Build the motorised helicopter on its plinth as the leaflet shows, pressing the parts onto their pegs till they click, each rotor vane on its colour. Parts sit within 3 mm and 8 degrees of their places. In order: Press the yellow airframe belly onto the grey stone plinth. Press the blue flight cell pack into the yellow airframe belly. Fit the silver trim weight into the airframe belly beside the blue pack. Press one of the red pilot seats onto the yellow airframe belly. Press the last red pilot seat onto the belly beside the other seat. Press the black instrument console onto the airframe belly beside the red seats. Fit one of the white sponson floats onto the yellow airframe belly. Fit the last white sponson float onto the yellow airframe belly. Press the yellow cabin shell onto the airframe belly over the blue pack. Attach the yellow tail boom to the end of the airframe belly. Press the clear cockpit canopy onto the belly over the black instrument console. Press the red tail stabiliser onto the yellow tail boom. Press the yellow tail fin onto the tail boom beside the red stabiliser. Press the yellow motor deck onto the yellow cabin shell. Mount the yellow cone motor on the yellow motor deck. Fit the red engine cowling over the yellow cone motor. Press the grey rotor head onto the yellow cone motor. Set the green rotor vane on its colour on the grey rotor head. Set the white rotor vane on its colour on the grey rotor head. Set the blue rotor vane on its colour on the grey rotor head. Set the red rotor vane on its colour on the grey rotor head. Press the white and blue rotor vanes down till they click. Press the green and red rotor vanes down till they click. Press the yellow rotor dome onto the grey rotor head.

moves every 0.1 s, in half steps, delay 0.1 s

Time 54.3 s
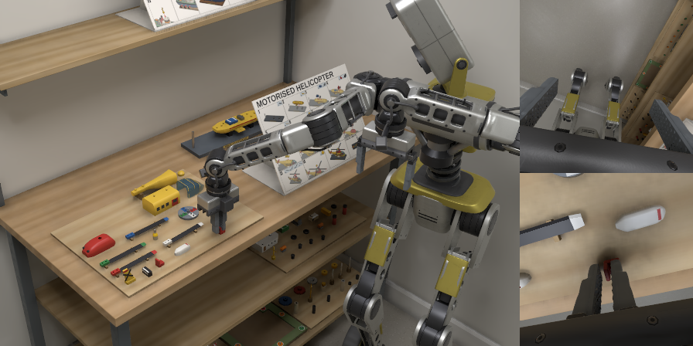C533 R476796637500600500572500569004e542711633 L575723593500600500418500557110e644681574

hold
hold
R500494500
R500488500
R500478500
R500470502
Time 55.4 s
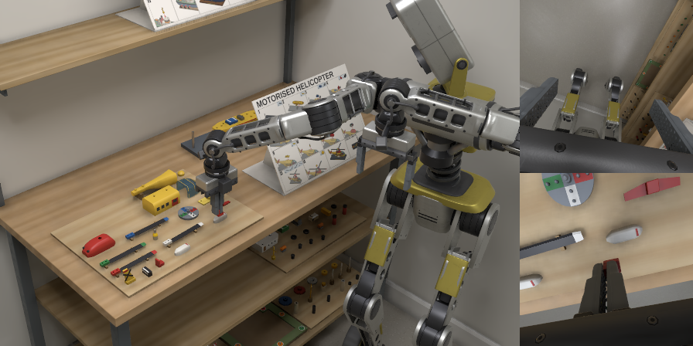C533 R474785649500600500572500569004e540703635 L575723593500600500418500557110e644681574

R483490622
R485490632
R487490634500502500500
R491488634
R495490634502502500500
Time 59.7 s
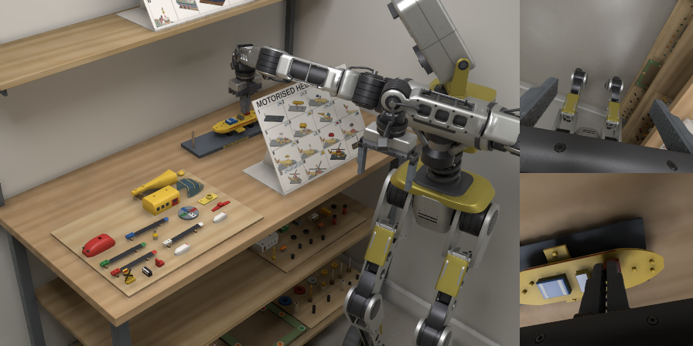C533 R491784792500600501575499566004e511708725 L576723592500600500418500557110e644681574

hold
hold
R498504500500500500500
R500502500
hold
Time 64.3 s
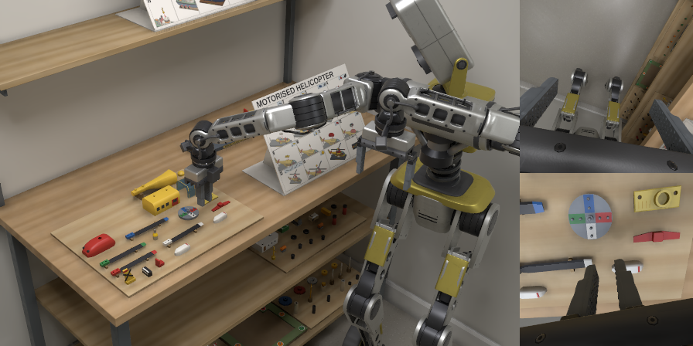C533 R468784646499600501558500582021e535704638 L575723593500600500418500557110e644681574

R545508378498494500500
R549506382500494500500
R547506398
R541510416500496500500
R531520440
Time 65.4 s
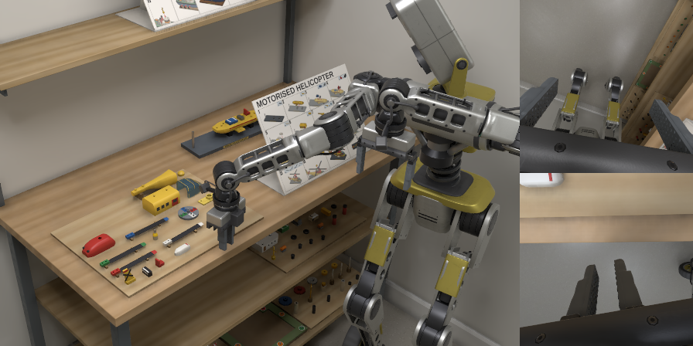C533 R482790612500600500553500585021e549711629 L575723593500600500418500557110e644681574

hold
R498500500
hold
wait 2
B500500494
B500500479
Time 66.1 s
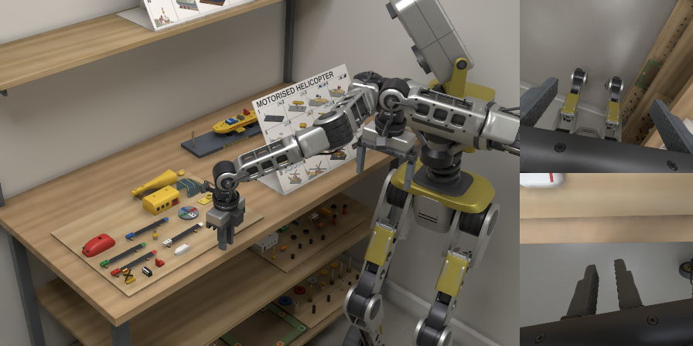C533 R482790613499600500554500584021e548711630 L575723593500600500418500557110e643681574

R498500502 L498500502 B500500461
R498500504 B500500451
R498500504 B500500452
B500500465
B501500484
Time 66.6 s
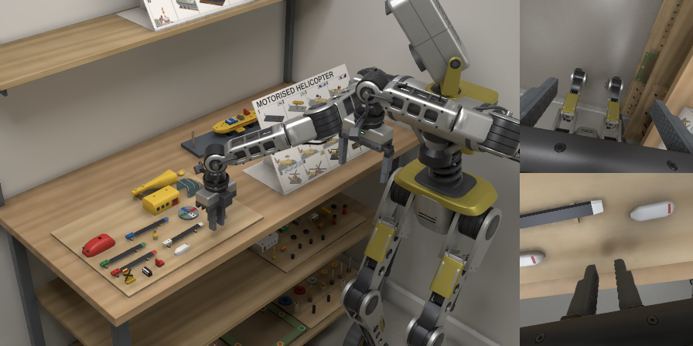C533 R474790637500600500566500575021e542711643 L563723603500600500427500569110e628681573

R501500496 L502500498 B508500497
B520500502
R499502496 B535500501
B548500500
B557500499
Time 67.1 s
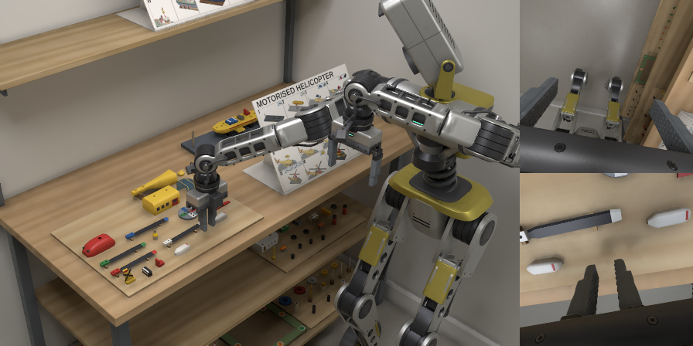C533 R467790630499600500566500575021e537711637 L556723596500600500428500569110e622681568

B561500500
B561500500
B557500500
B548500499
B537500500
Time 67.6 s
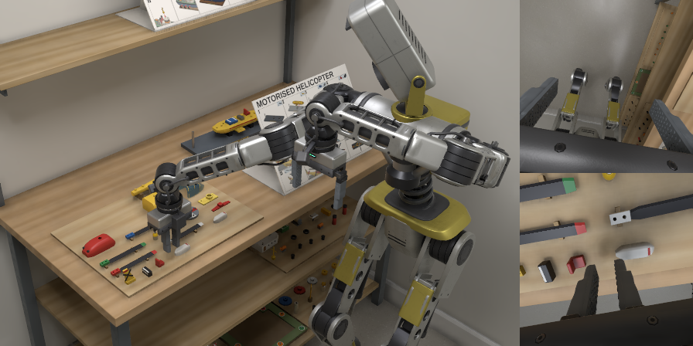C533 R445790607500600500566500575021e515711615 L534723572500600500428500569110e600681545

B523500500
hold
hold
R503498504500500500508 B500500500
R503508506
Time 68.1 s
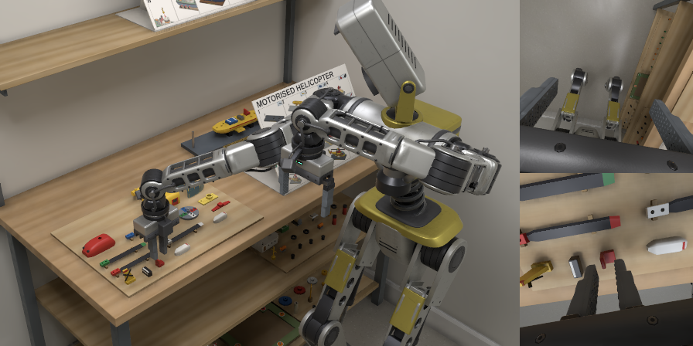C533 R440790602500600500566500575023e508711607 L529723567500600500428500569110e593681537

R501520508500502500500
R503528508
R503530504
R500528500
R498522500
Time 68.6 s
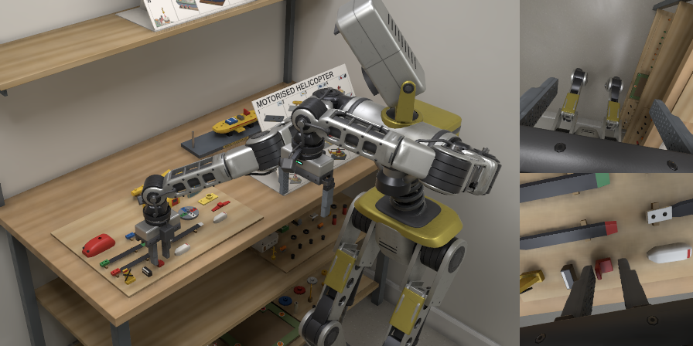C533 R440796603500600500567500574029e507714607 L528723567500600500428500569110e593681537

hold
R500504500
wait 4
R502498498
hold
hold
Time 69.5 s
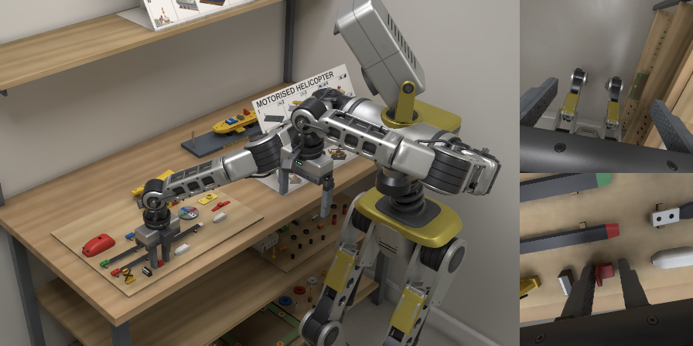C533 R440798603500600500567500574029e507715607 L528723567500600500428500569110e593681537

hold
R500500500500500500471
hold
hold
hold
R500492500
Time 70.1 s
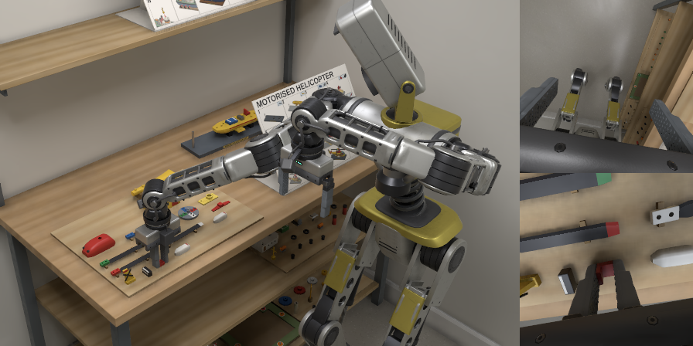C533 R440798602500600500567500574018e507715607 L528723567500600500428500569110e593681537

R500478500
R500462510
R503450530
R504450554
R506456576
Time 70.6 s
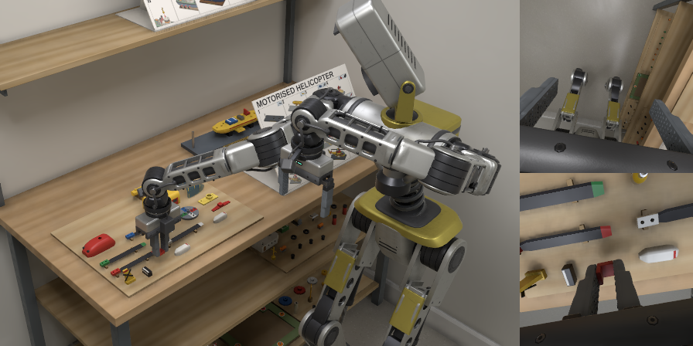C533 R440790607499600500567500574018e508710606 L528723567500600500428500569110e593681537

R507470598500502500500
R510482618
R514490627502502500500
R516492631502504500500e466472531
R518494631
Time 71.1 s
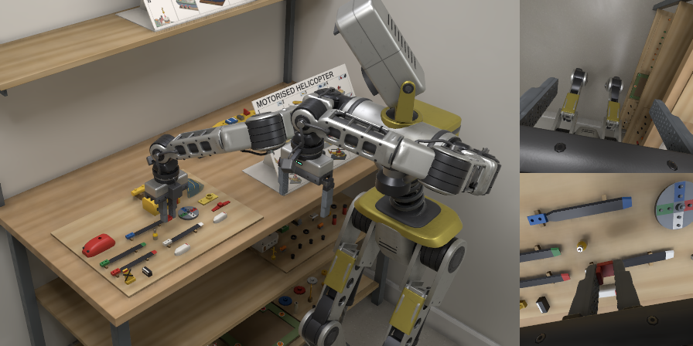C533 R443783635499600500568501573018e506701609 L528723567500600500428500569110e593681537

R520492630
R522492628500502500500
R526494628
R528494627502502498500
R530494627502504498500
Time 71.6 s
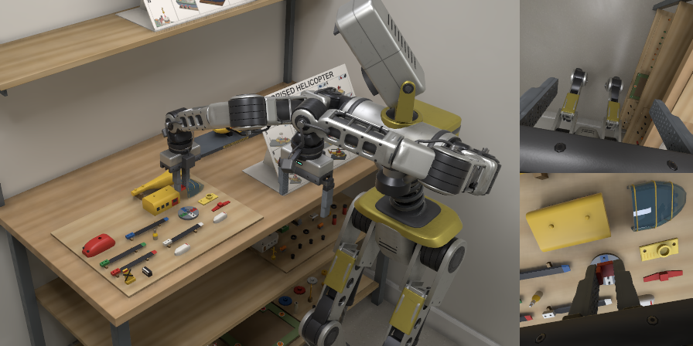C533 R450781673499600500570500572018e493695624 L528723567500600500428500569110e593681537

R531494625
R533494624
R537492624500502500500
R539492623
R541494623500504500500
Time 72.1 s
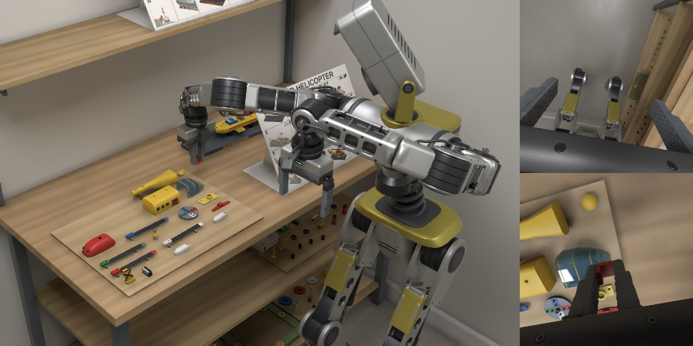C533 R459779707500600500571500570018e482693646 L528723567500600500428500569110e593681537

R541494623
R545492623
R549492620502502500500
R551494620
R551494620502504502500
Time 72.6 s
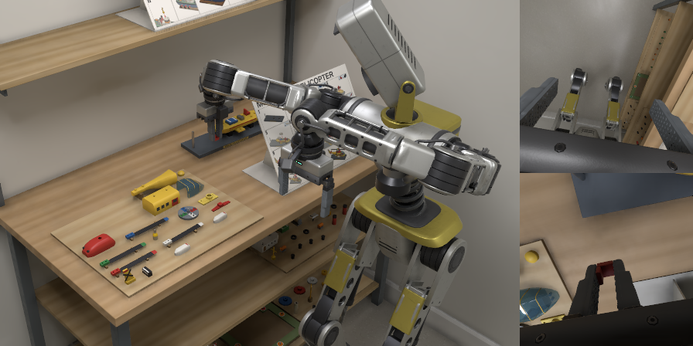C533 R470778736500600500573500569018e477694667 L528723567500600500428500569110e593681537

R552492617
R556492617500502500500
R558492616500502500500
R561494618
R559496608502502500500
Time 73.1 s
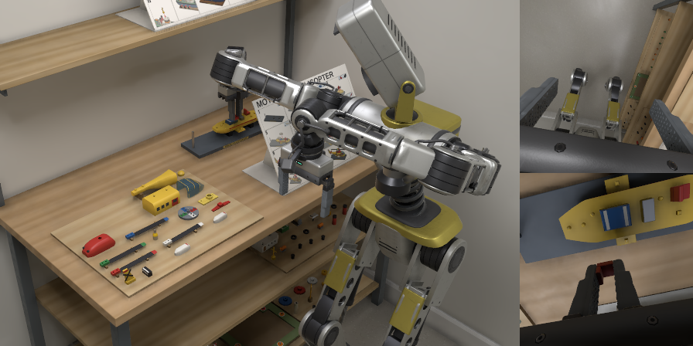C533 R487775771500600500574501567018e483703701 L528723567500600500428500569110e593681537

R552498591
R539506569500502502500
R528518548
R517526530502502500500
R506528513
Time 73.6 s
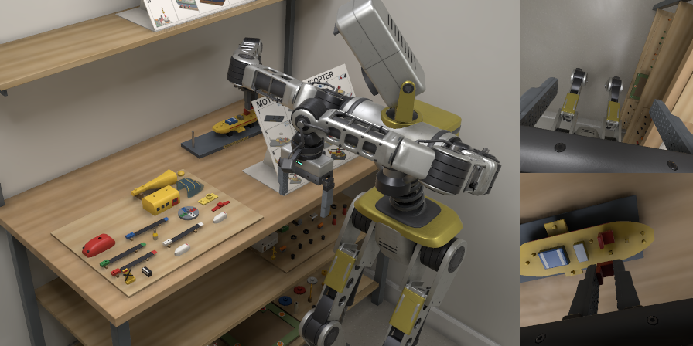C533 R497779788500600500575500566018e492711717 L528723567500600500428500569110e593681537

R500526502
R500520500
R500512500
hold
hold
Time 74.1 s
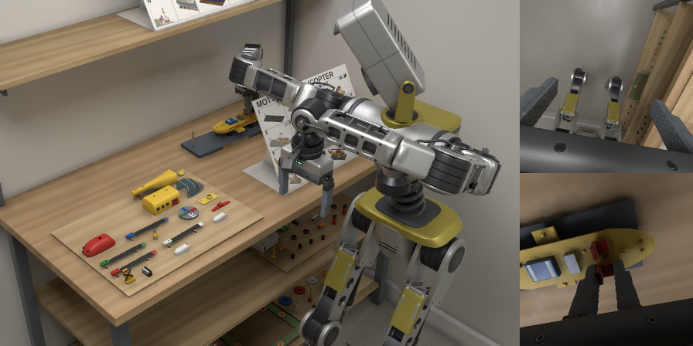C533 R497783788500600500575500566018e492712717 L528723567500600500428500569110e593681537

R500500500
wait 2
R498502500
R498506500500500502500
R500510500
R500512500
R500512500
R500512500
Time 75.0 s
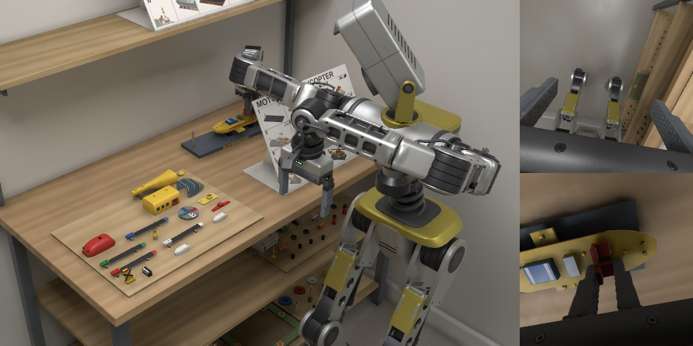C533 R496785788499600501575500566018e492712718 L528723567500600500428500569110e593681537

R500510500
R500514500
R498518500
R498524500
R500526500
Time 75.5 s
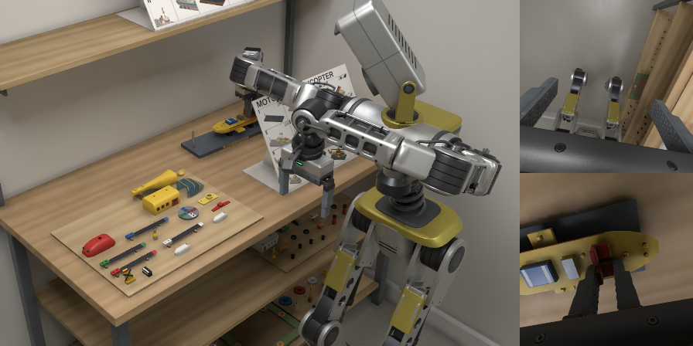C533 R496786788499600501575500566018e493713718 L528723566500600500428500569110e593681537

R500532500
R498504502500500500500
R498504502498500500500
hold
hold
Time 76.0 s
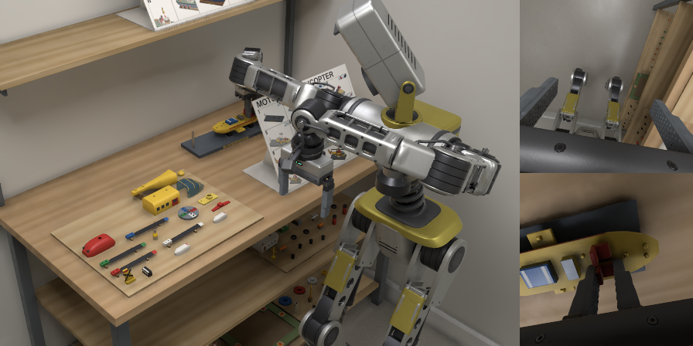C533 R496786788500600501575500566018e493713718 L528723567500600500428500569110e592681537

hold
hold
R500502500500500500500
hold
hold
hold
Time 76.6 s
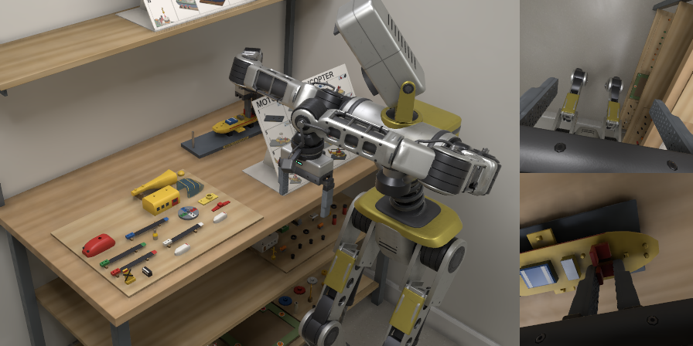C533 R496786788500600501575500566018e492713718 L528723567500600500428500569110e593681537

R500500500
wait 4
R500500500500500500510
R500500500500500500506
hold
hold
R500498500
R500490500498500500500
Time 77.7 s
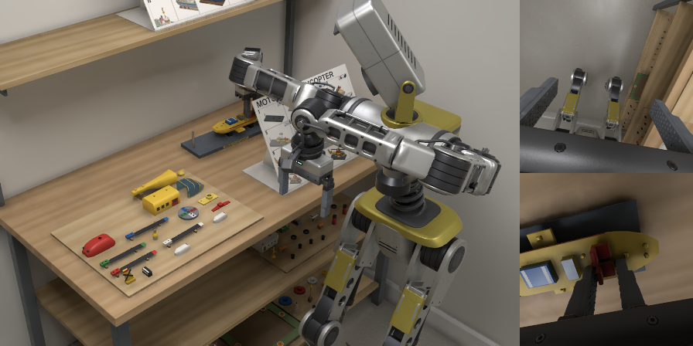C533 R496786788500600501575500566024e492712718 L528723567500600500428500569110e593681537

R500478500
R500464500
R495458493500502500500
R486462478500506500500
R475474457500510500500
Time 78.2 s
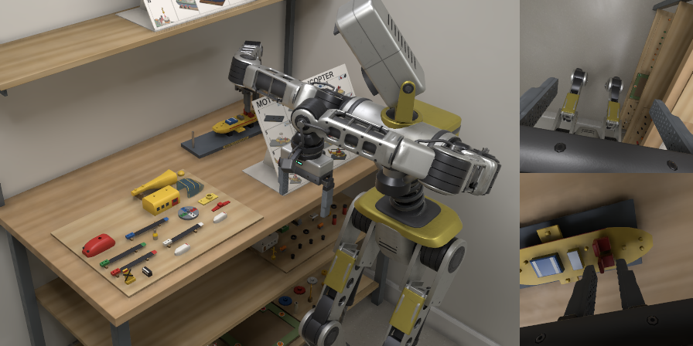C533 R496778787499600501576500565024e490710715 L528723567500600500428500569110e593681537

R462488437500514500500
R453498418500520500500
R444504401498524500500
R439506390498526500500
R438506384500526498500
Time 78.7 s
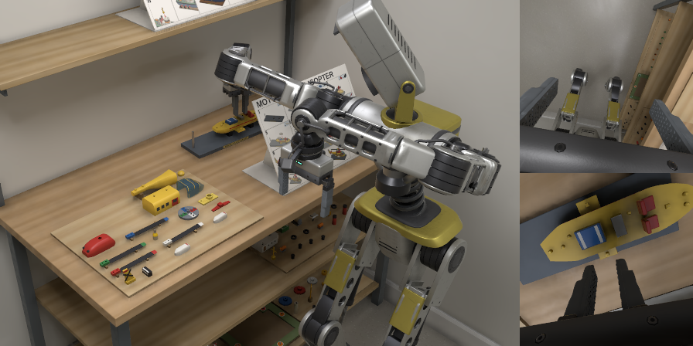C533 R485776770499600501585501553024e482701700 L528723567500600500428500569110e592681537

R442506384500526498500
R444508383498526500500
R446508383498526500500
R448506383498526500500
R449506382500528500500
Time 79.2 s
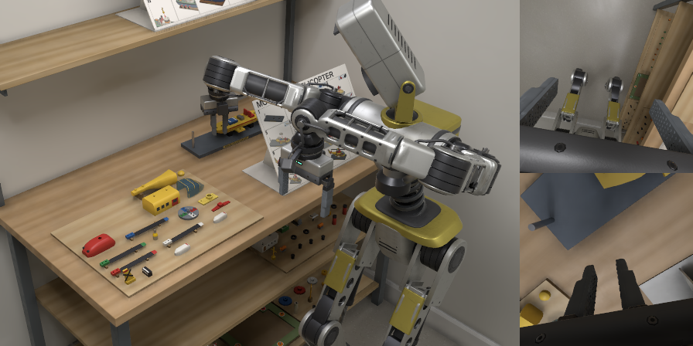C533 R470778739499600501595501531024e477695672 L528723567500600500428500569110e592681537

R449506382500528500500
R451506382498526500500
R455506381498526500500
R457506379498528500500
R459506379498528498500
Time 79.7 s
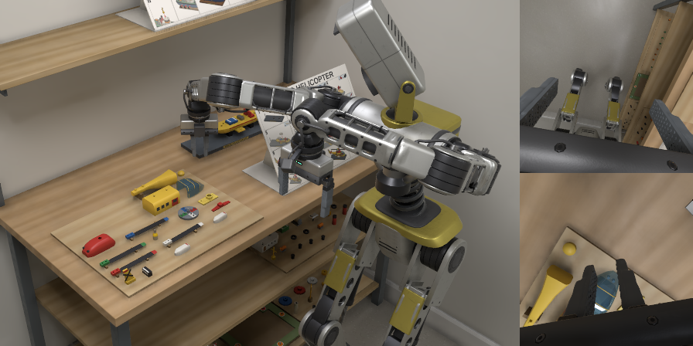C533 R457780707499600501600501507024e481695645 L528723567500600500428500569110e592681537

R459506379500526500500
R461508379500526500500
R465506376498528500500
R467506376498528500500
R469506375498526500500
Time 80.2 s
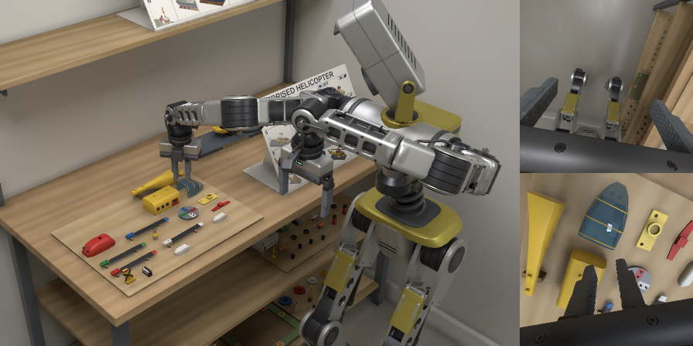C533 R446782674500600501598501482024e491699624 L528723567500600500428500569110e593681537

R471506375500526500500
R473506375500528500500
R475506374498528500500
R475506374498528500500
R478506372498528500500
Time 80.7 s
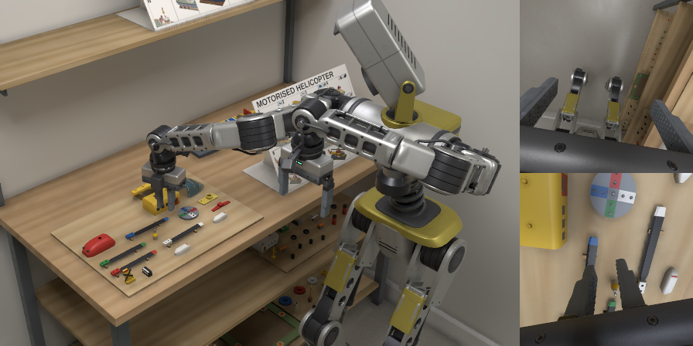C533 R438783637500600500590500456024e502706611 L528723567500600500428500569110e593681537

R480506372500528500500
R482506371500528500500
R484510381498526502500
R486518399498522502500
R492524420498516500500
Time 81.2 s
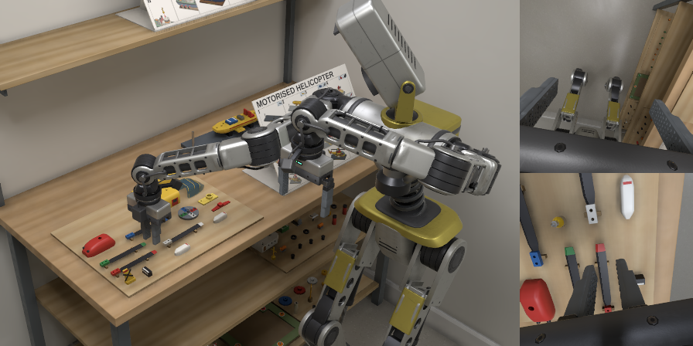C533 R433786604500600501577501436024e503714610 L528723567500600500428500569110e593681537

R493530442498512500500
R495528464498508500500
hold
hold
R498500500
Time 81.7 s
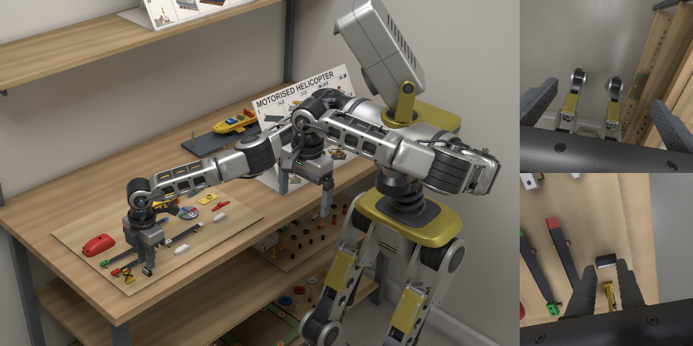C533 R432791593500600500571500430024e500720612 L528723567500600500428500569110e593681537

hold
hold
R500506500500502500514
R500516500
R500526500
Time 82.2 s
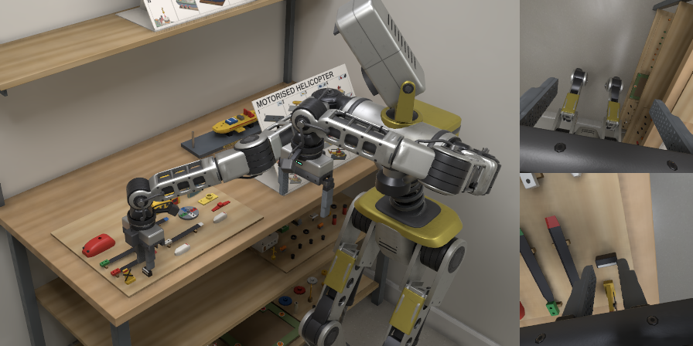C533 R432792593500600500571500430038e500721613 L528723567500600500428500569110e593681537

R500530502
R500526500
R500518500
R500508500
hold
